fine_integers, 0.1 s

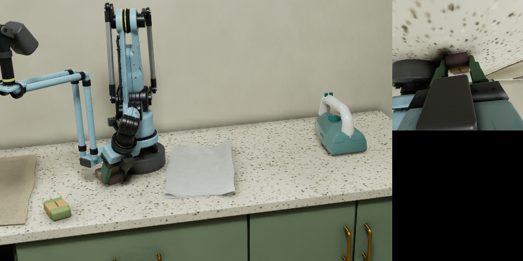R 18 -139 27, -48 14 -87, -29 -96 0, 52. Camera 1200 -1375 844, -54 75 -38, 82 57 -4
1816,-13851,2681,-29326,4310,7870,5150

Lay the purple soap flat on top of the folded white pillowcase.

1833,-13845,2678,-29319,4313,7869,4324
